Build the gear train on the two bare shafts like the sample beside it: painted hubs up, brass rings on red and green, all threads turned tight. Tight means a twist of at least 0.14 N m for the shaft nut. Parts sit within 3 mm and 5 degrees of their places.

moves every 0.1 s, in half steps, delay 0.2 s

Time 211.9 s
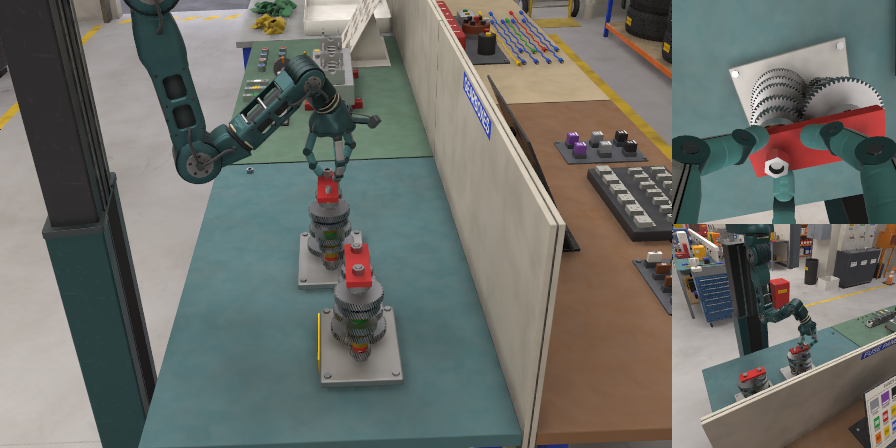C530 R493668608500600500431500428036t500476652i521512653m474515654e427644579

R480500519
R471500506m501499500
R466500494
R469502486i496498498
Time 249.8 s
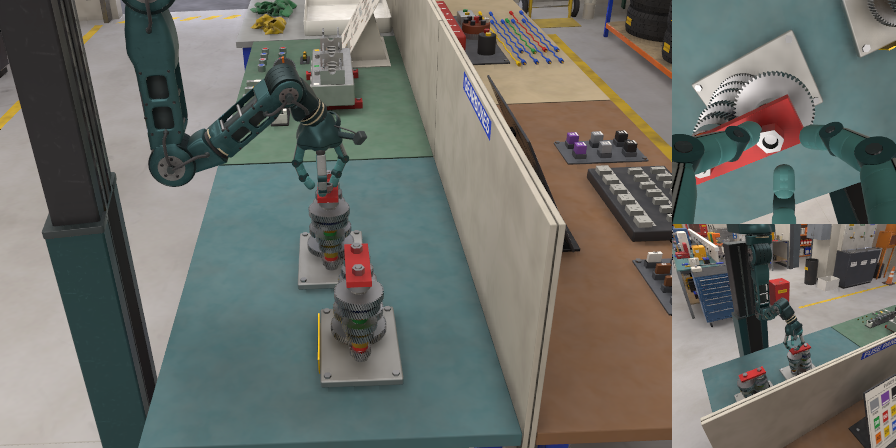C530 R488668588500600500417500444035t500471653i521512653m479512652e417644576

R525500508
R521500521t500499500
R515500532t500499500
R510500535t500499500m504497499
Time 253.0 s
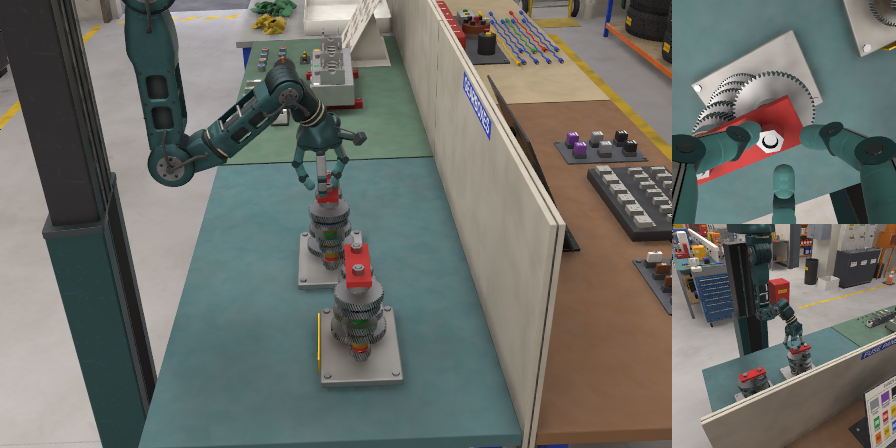C530 R489669587500600500417500444034t500473654i521512653m479512653e416644576

R523500501
Rt500499500
R503500505t500499500
hold
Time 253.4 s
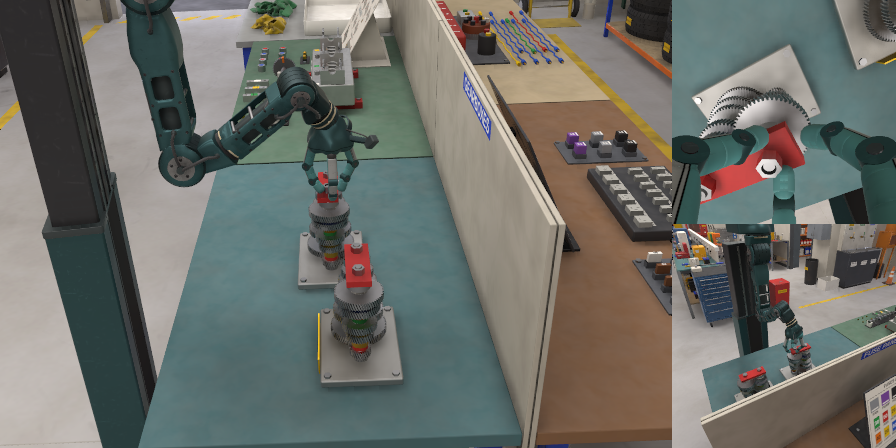C530 R492669587499600500417499444032t500477652i521512653m478513653e421644576

R503500503m502499499
hold
R507500511
R514500523m503498499
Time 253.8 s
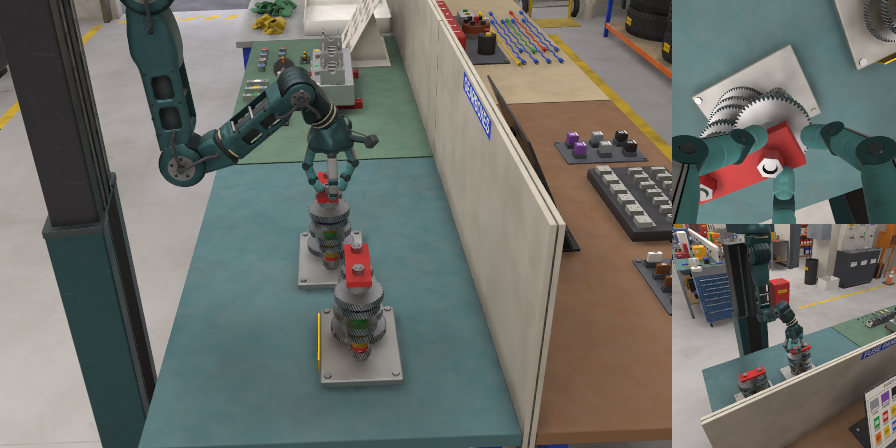C530 R492669587499600500417499444033t500476652i521512653m477513653e421644576

R514500531
R507500533m507496498
R496500528m507496498
R482500519m504498499
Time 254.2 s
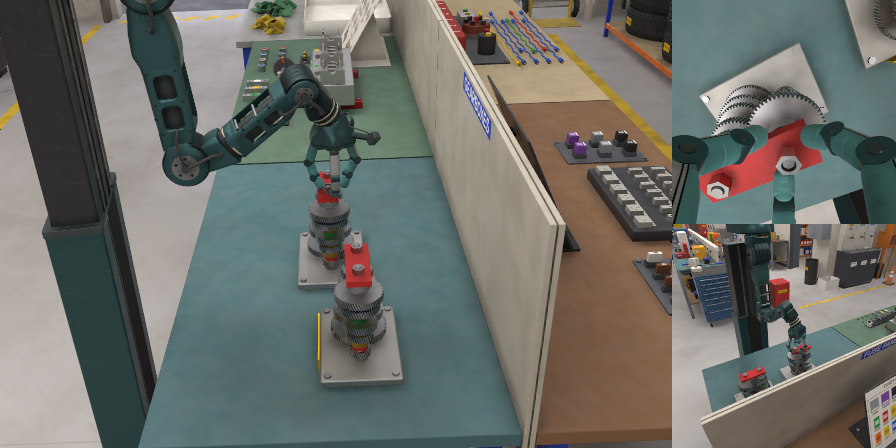C530 R493669592499600500417499444033t500476652i521512653m478513653e422644576

R472500508m499500500
R466500500m498501501
R467500492i496497499
R474500484i494497498
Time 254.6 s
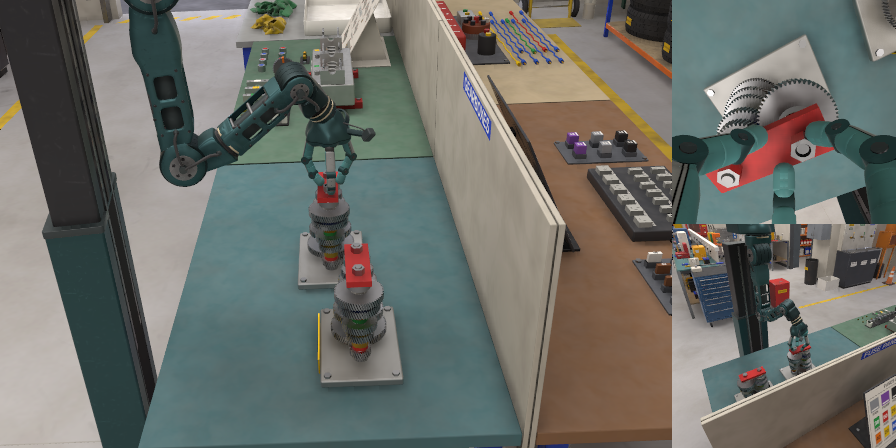C530 R489669594500600500417500444034t500476652i526515654m480511652e418644576

R486500477
R500502471i499499499
R513502471
R521502471i501500500
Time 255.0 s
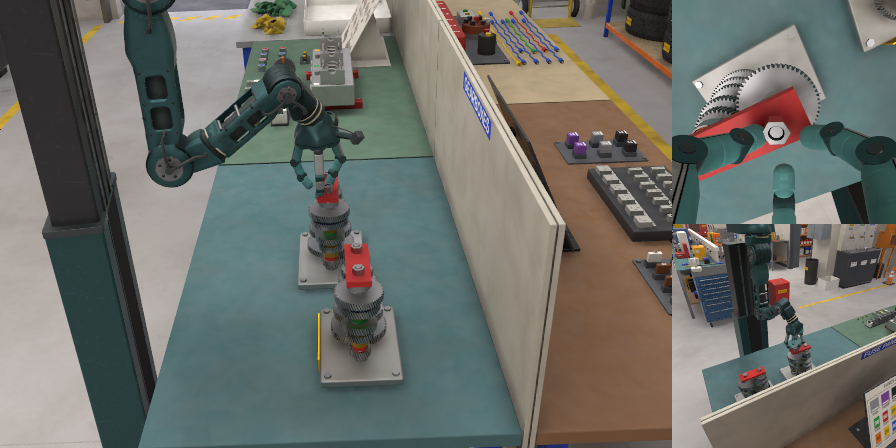C530 R486669591500600501417500444033t500472653i520512652m479512653e414644575

R527502479t500506499
R530500492t500506499
R526500510
R520500525t500500499
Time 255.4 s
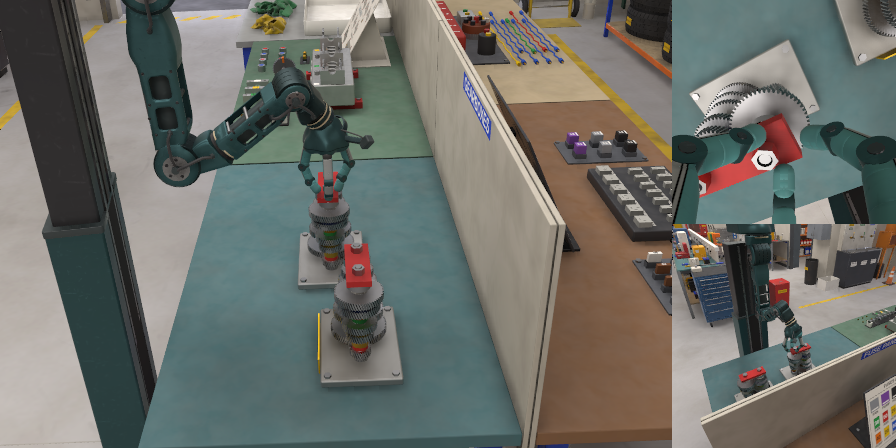C530 R492669587499600500417500444031t500477653i521512652m479512653e420644576

R515500534t500499500
R508500536m505497498
R496500528m506497498
R482500519
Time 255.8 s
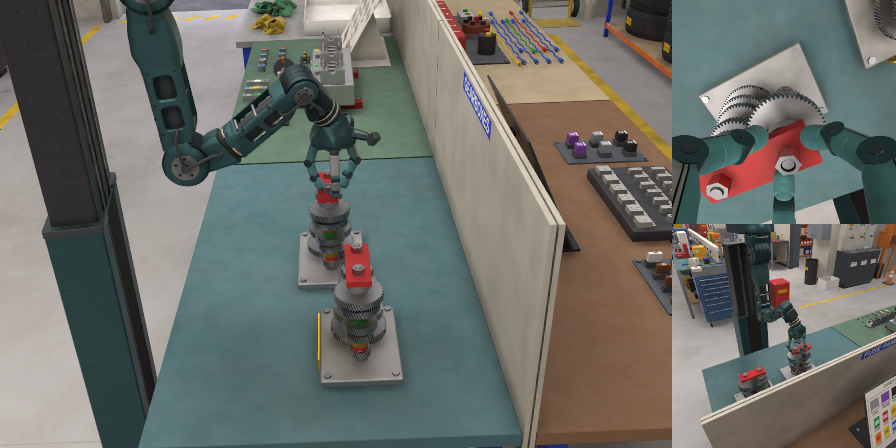C530 R493669592499600500417499444033t500476652i521512652m477513653e423644576

R470500508m501500500
R465500500i499499500m499500500
R467500492
R474500484i494497499
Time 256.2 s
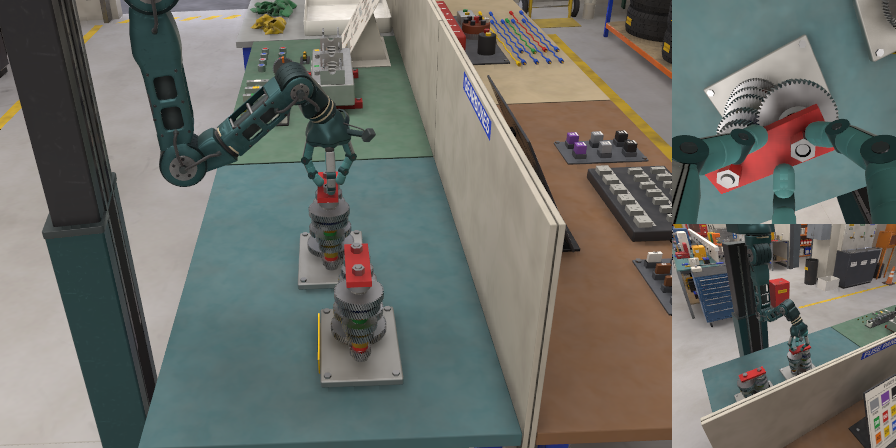C530 R489669594500600500417500444035t500476652i525515653m480512652e418644576

R488502478
R500502471i499499500
R513500471
R521502471
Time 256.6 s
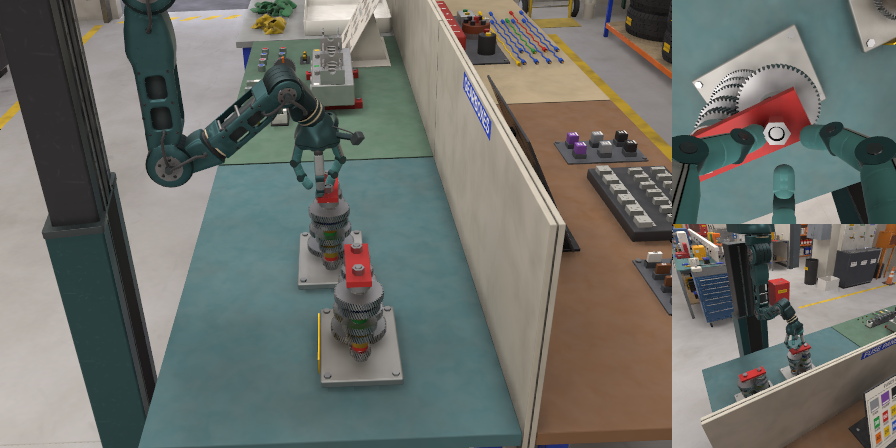C530 R486669591500600501417500444034t500472654i520512652m479512652e414644575

R527502479t500506498
R530500492t500506498
R526500510t500502499
R520500525
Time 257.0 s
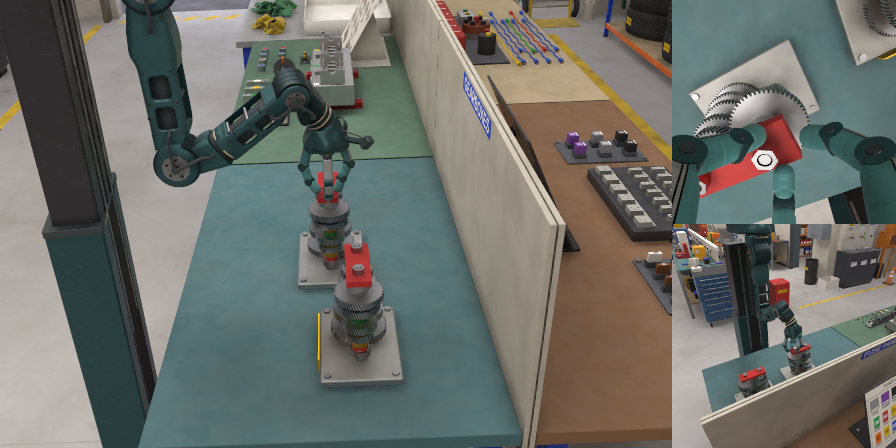C530 R491669586500600500417500444031t500476652i520512653m479512652e420644576

R513500533t500499501
R508500536m505497499
R496500528t500499500m506496498
R482500519m503498499
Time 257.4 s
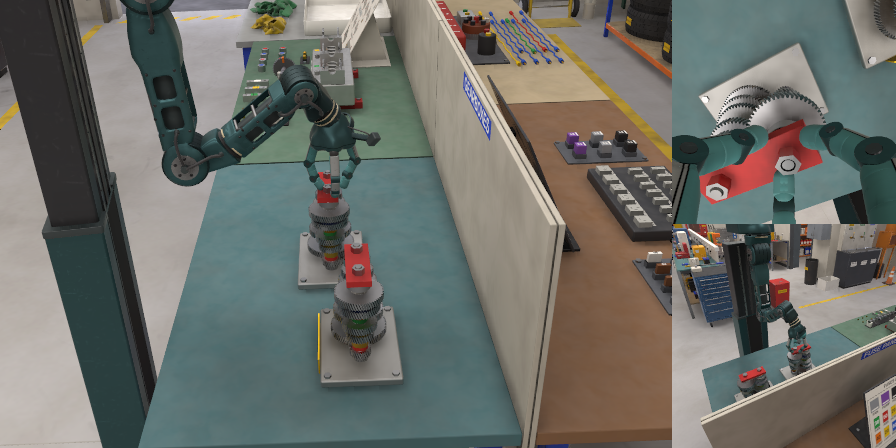C530 R493669592500600500417499444033t500476653i520512653m477513653e422644576

R470500508m501500500
R464500502
R467500492i496498498
R474502484i494497498
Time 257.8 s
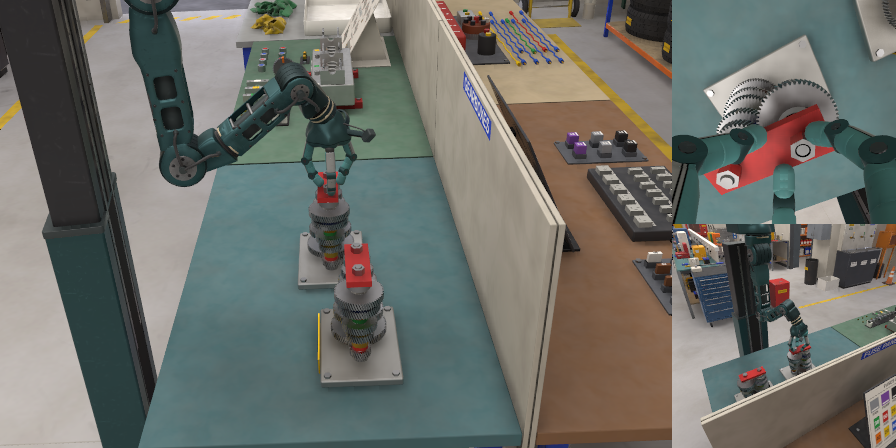C530 R489669594500600500417500444035t500475652i525515654m479512652e418644576

R488502478
R500500471i499499500
R513500471
R521500471t500504499i501501500
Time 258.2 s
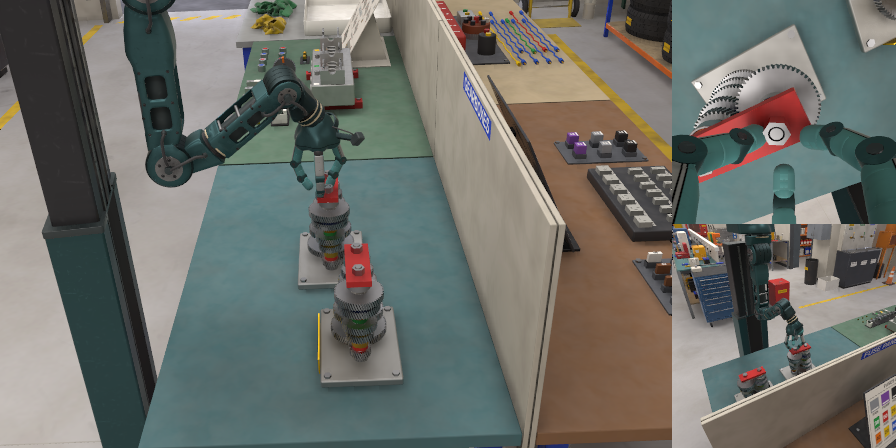C530 R486669590500600501417500444033t500472653i520512652m479512652e414644575

R527500481t500507499
R529500494t500507499
R520500502t500502499
R509500505t500499500
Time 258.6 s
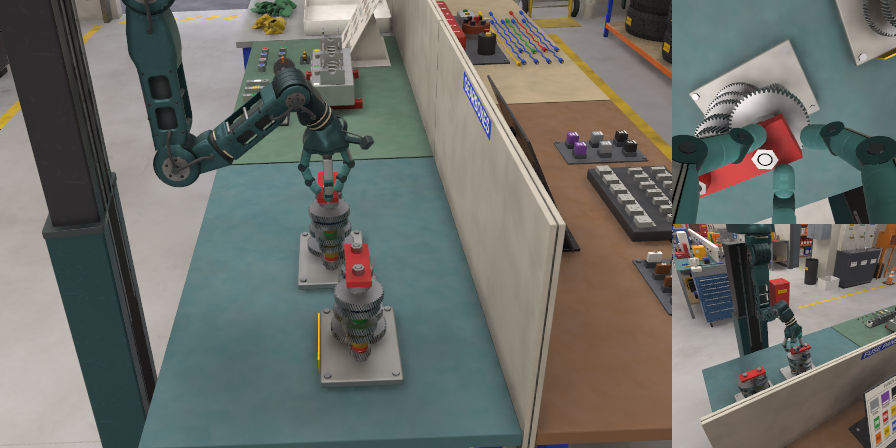C530 R491669587499600500417500444031t500477653i521512652m479512652e420644576

hold
hold
hold
R510500514m502499499
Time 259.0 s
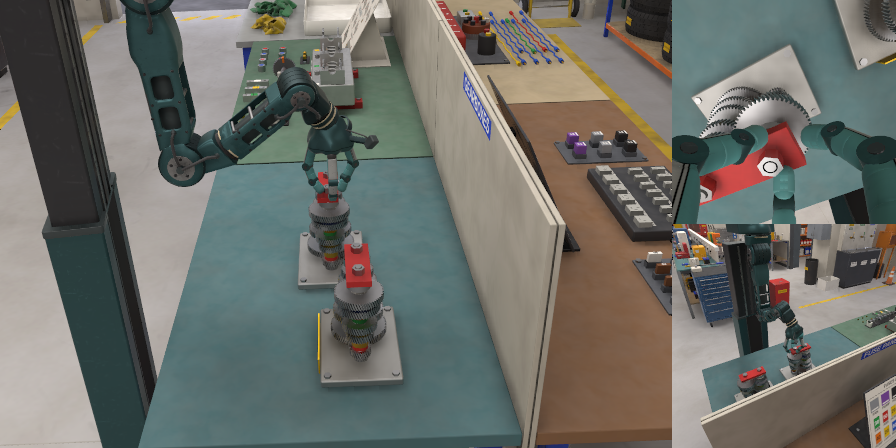C530 R492669587499600500417499444033t500476652i521512652m478513653e421644576

R515500526
R513500533m504497498
R505500533m507496498
R490500526m507496498
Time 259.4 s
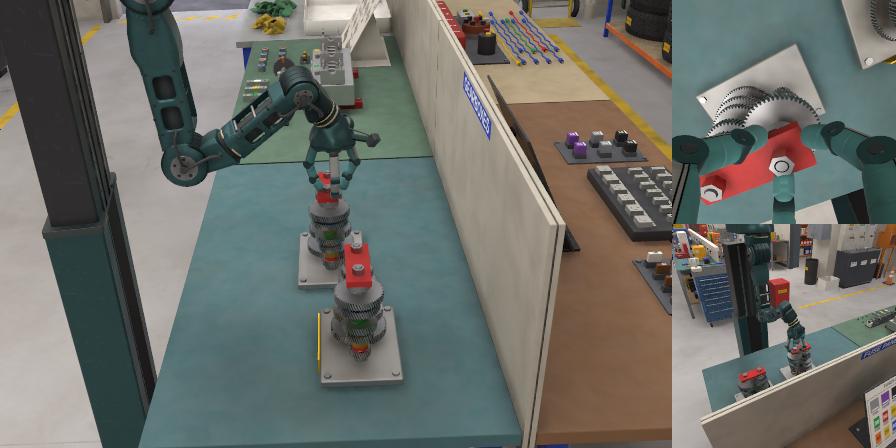C530 R493669591499600500417499444035t500476652i521512652m475514653e422644576

R476500518m503498499
R469500505m499500500
R465500498m498501501
R469500491i495497499
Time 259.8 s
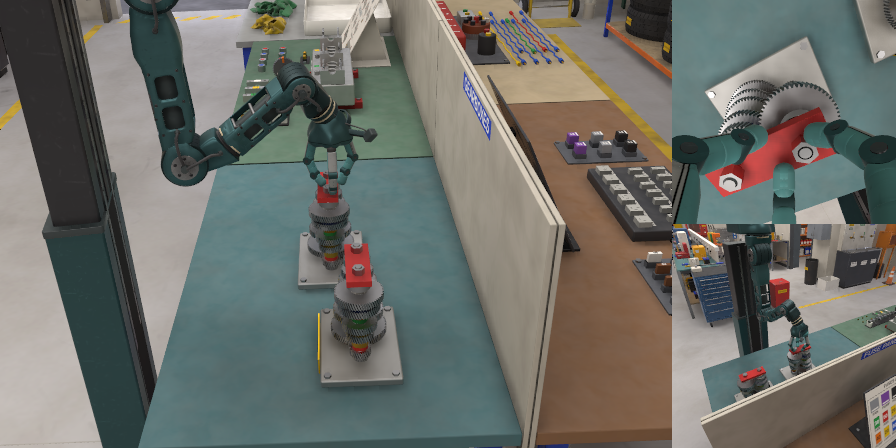C530 R490669594500600500417500444034t500476652i526515653m481511652e419644576

R479500481i494496499
R491502474i497498499
R505502470i499500500
R518500470
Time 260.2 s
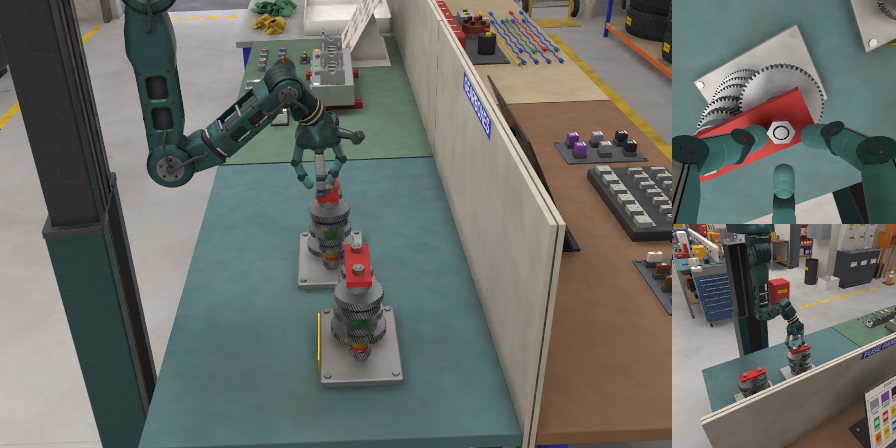C530 R485669591500600500417500444032t500474653i520512652m479512652e414644575

R523502472
R526502485t500506498
R527500500t500506498
R524498516t500502499
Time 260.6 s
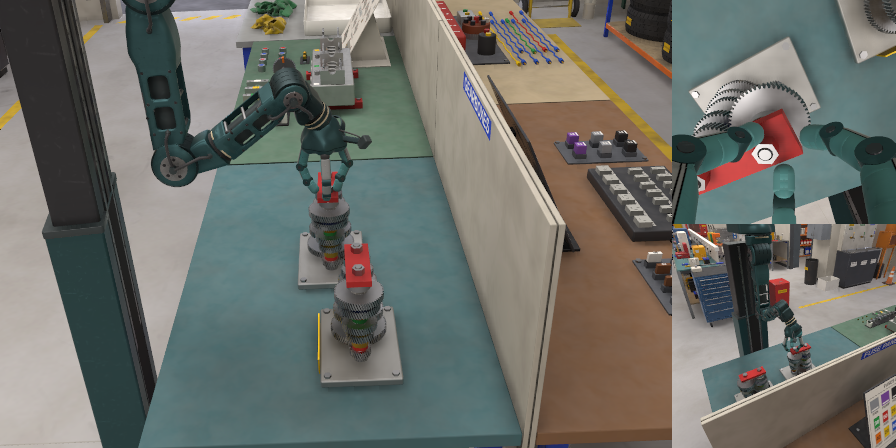C530 R491669587500600500417500444031t500476652i520512652m479512653e418644576

R519500527t500499500
R513500533
R505500533m506497498
R490500526m506497498
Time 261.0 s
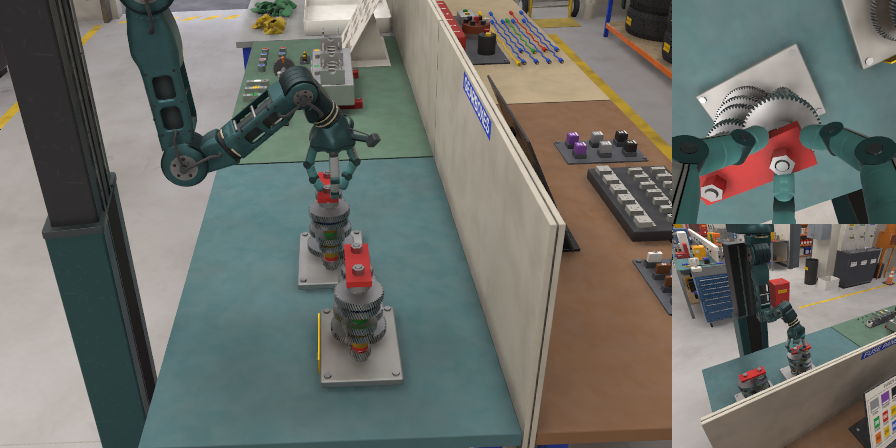C530 R493669591499600500417499444034t500476652i520512653m475514654e422644576

R476500516m502499499
R469500505
R465500498i498499499m499501500
R467500490i495497498
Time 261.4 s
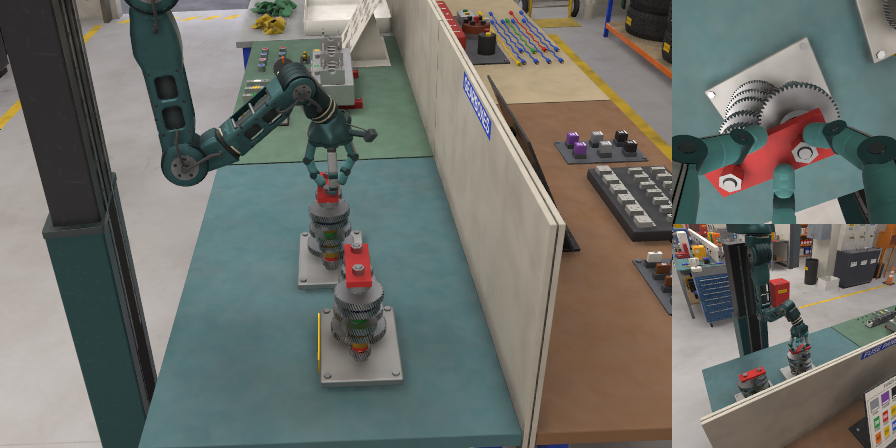C530 R490669594500600500417500444034t500476652i525515654m480512652e419644576

R478500483i494497498
R493502475i497498499
R505502468i499500500
R516500469t500501500i501500500
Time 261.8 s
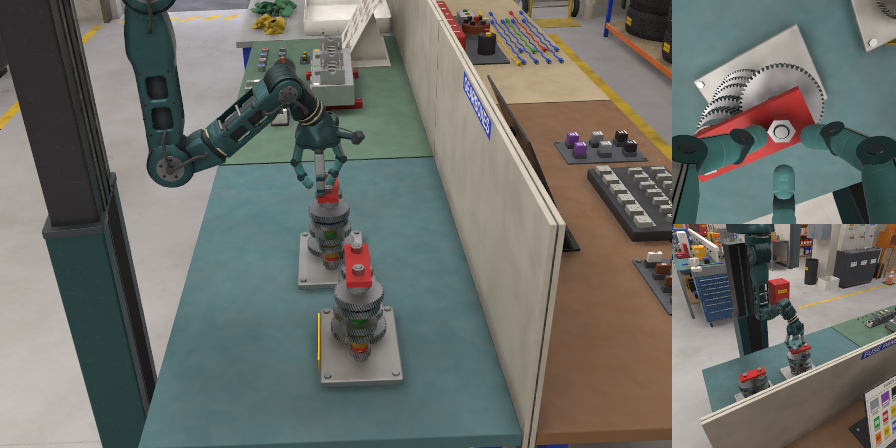C530 R485669591500600500417500444032t500475652i520512652m479512652e414644575

R523502473t500505499
R526502485t500507498
R528500498
R525498514t500501500
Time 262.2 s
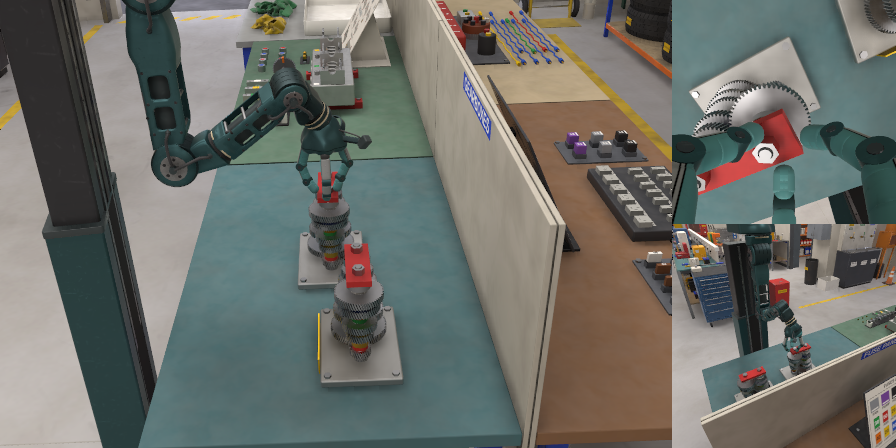C530 R490669587500600500417500444032t500476652i521512652m479512652e418644576

R519500527
R512500535t500499500
R504500535t500499500m506496499
R490500526m506496498
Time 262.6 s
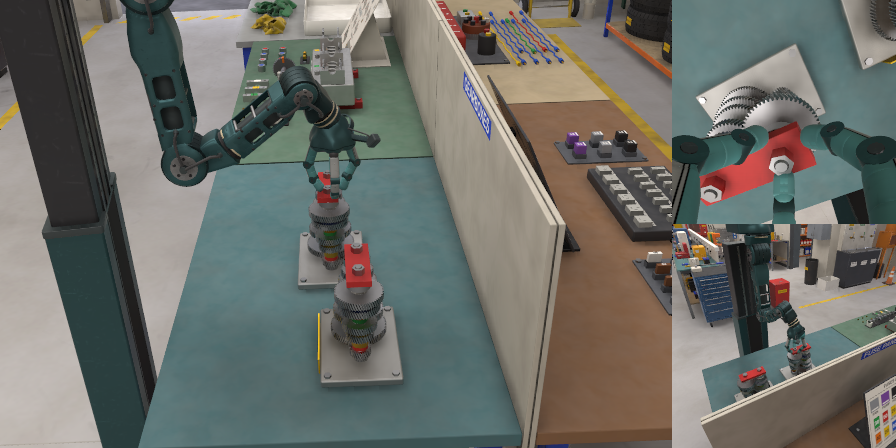C530 R493669591499600500417499444035t500476652i521512652m475515653e422644576

R476500516m502499499
R469498505m500500501
R465500498m499501501
R467502490i494497498
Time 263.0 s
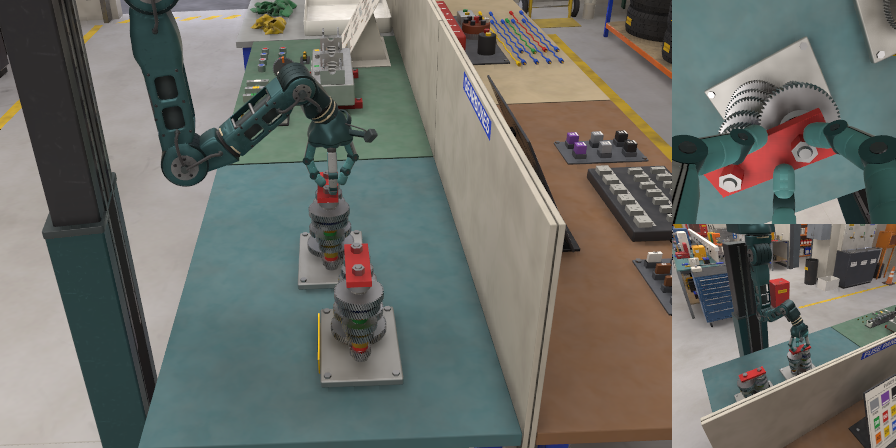C530 R491669594500600500417500444035t500476652i526515654m480512652e419644576

R479500481i494496499
R491500474i498499500
R505500470
R517500472
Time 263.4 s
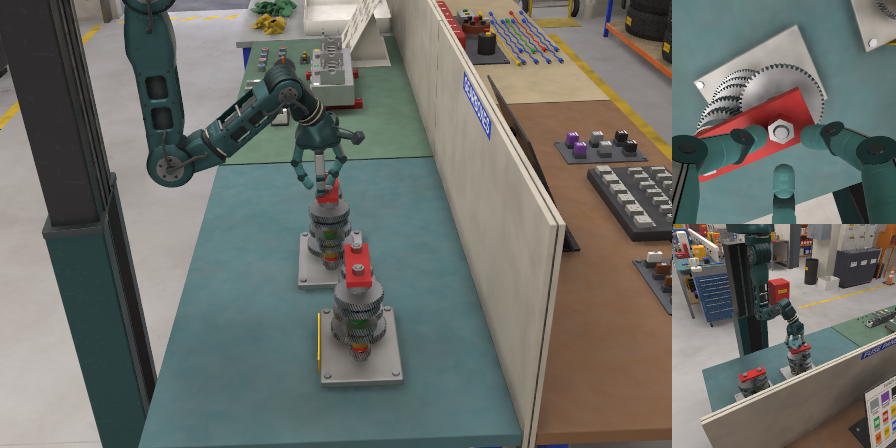C530 R485669591500600500417500444032t500474653i520512652m479512653e414644575

R523502473t500505499
R518502495t500507498
R510502522t500505499
R503502524t500501500
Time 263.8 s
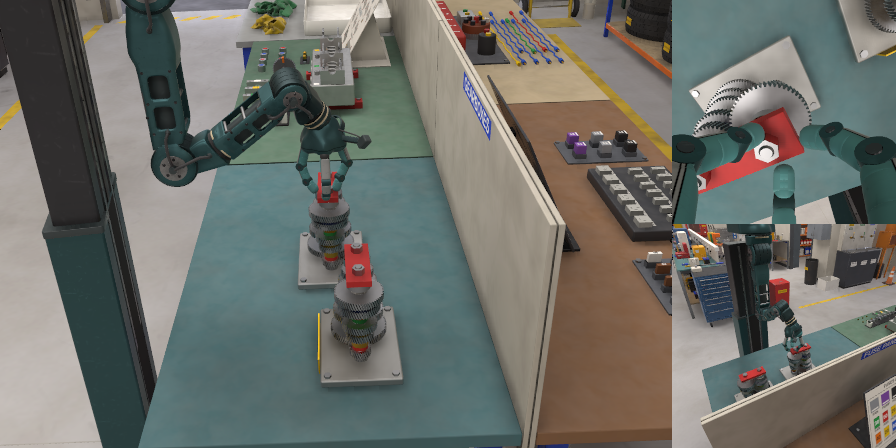C530 R489670588499600500417500444032t500475652i520512652m479512653e418644576

R500502513
Rt500499500
Rt500499500i501501500
R501500498500496500500i499500500
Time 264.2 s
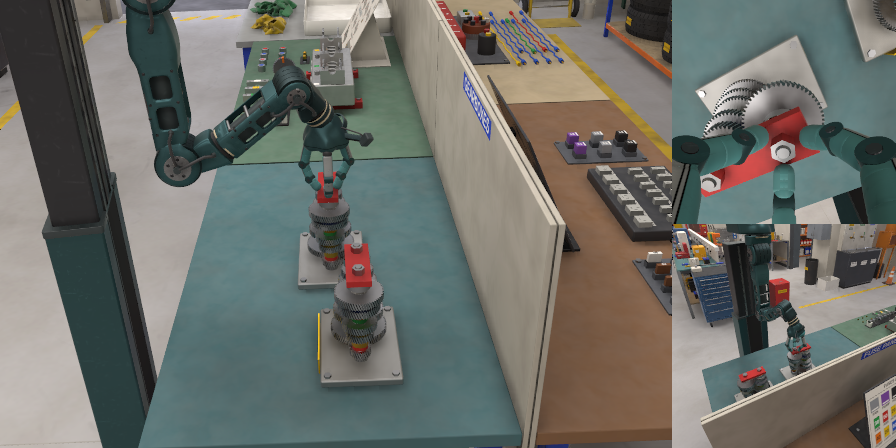C530 R490670591500600500417500444031t500476652i520512652m479512652e418644576

R501500498500474500500t500506498i492495497m508495497
R500500500500450500500t500514495i483490492m517490492
R500500500501438498500t500519491i478487486m523487486
R502500501502438499500t500496502i505503502m495503502
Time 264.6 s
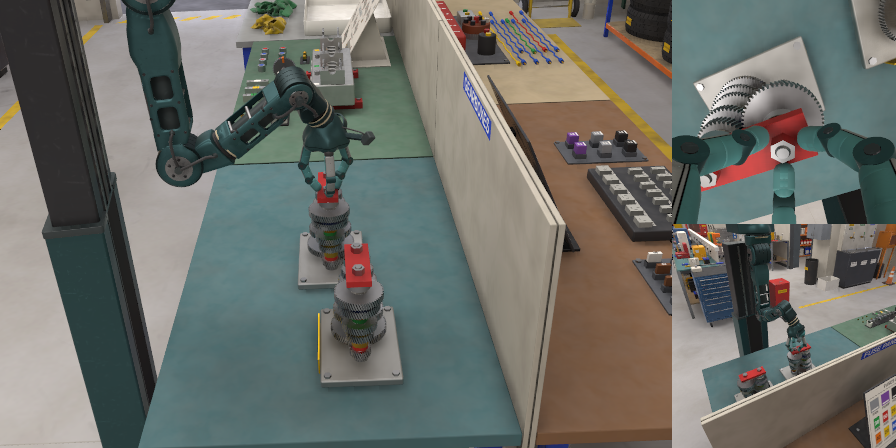C530 R490670591500600500430499429018t500481651i514508650m486508650e420644576

R502498501502452501500t500493503i507504504m492505504
R502498501500466500500t500492503i508505504m491505504
R500500500500482500500t500497501i504502502m496503502
Rt500501500i501501500m499501500
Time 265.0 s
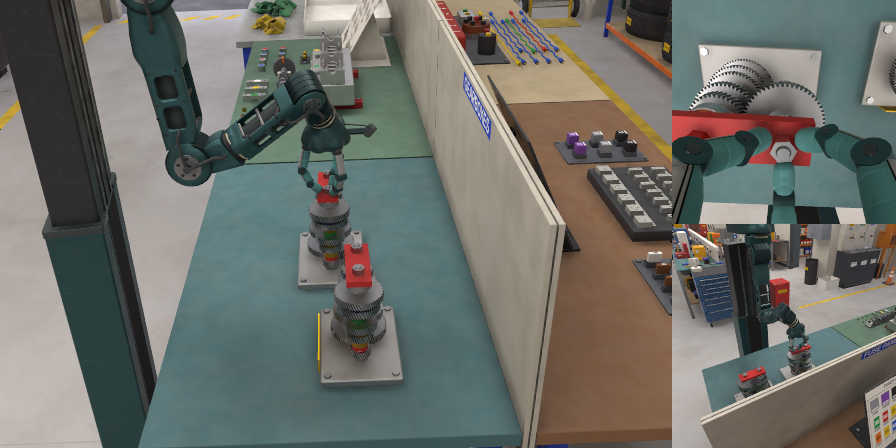C530 R490670591500600500461500408028t500477653i519511653m481511653e425644575

hold
Rt500504500i497498500m503498500
Rt500506500i495497500m504497500
Rt500506500m505497500
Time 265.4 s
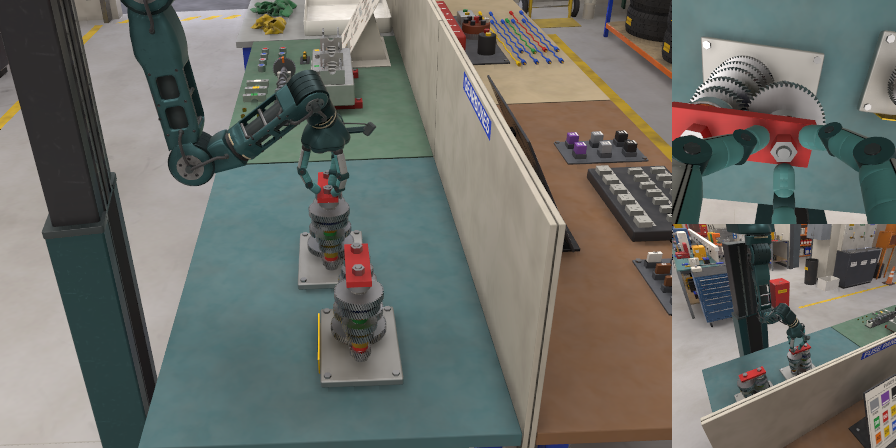C530 R490670591500600500463501407028t500478653i519511653m480511653e425644575

Rt500506500i495497500m505497500
Rt500501500i495497500m505497500
Ri495497500m505497500
Rt500509496i490494495m510494495
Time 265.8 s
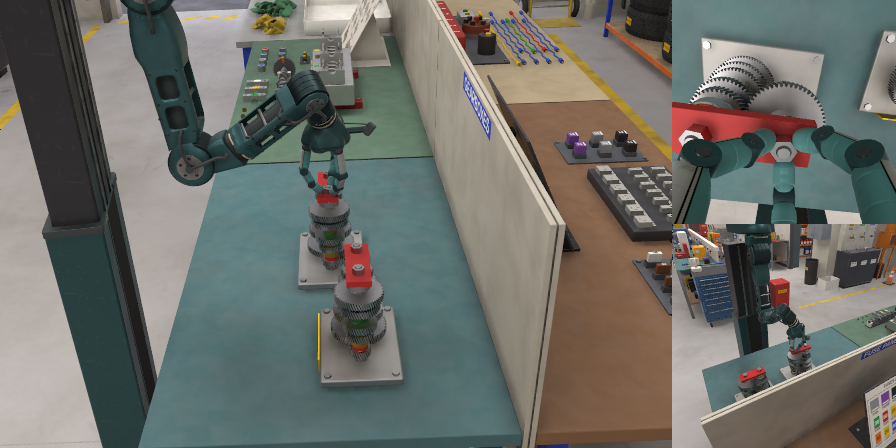C530 R490669591500600501463501407017t500484653i514508653m485509653e426644575

Rt500525486i473485480m527485480
Rt500536475i461477462m539477462
Rt500538471i459476456m541476456
R500500500500502500500t500537472i459476457m541476457
R500500500500512500500t500536473m541476458
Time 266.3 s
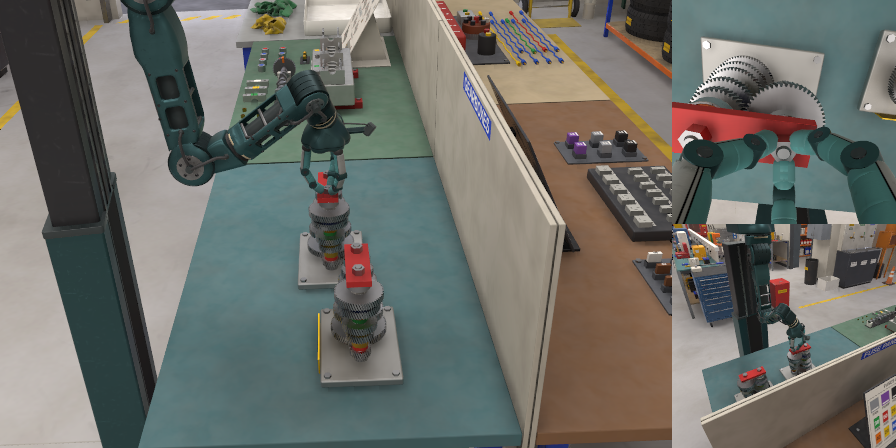C530 R490670591500600500463500407012t500486652i512507652m487507652e425644575

R500500500500522500500
R500500500500530500500
R500500500500538500500
R500500500500540500500
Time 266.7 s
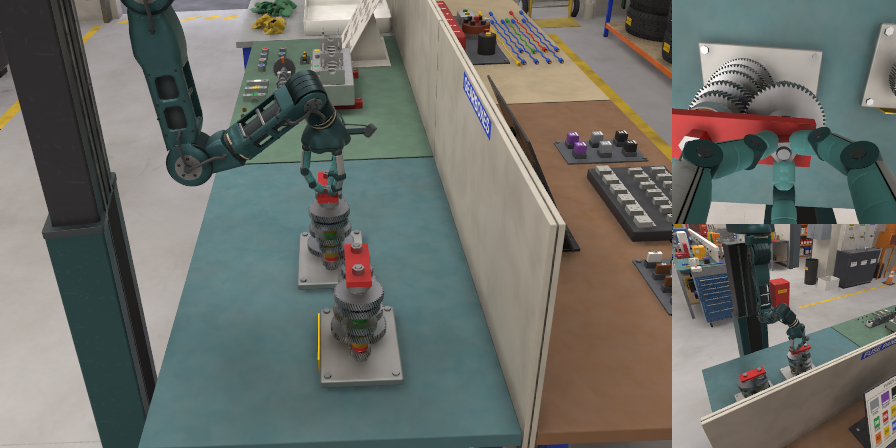C530 R490670591500600500453500412012t500486652i512507652m487507652e423644576

R500500500500540500500
R500500500500538500500
R500500500500534500500
R500500500500528500500
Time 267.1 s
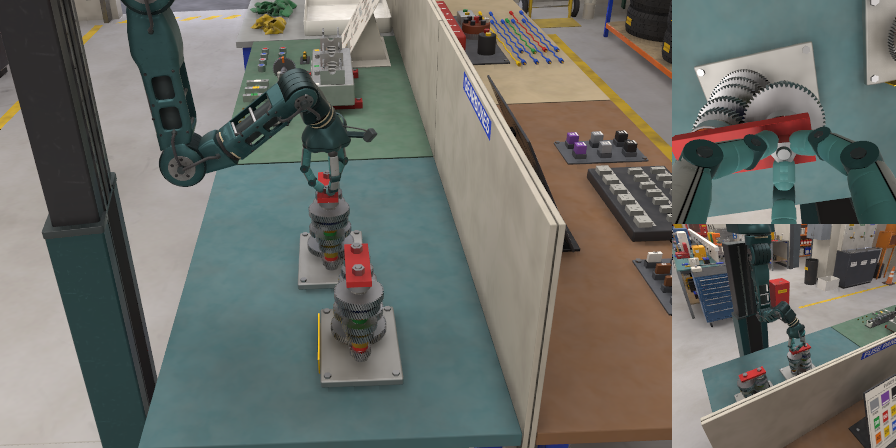C530 R490670591500600500430500429012t500486652i512507652m487507652e420644576

R500500500500522500500
R500500500500514500500
hold
hold
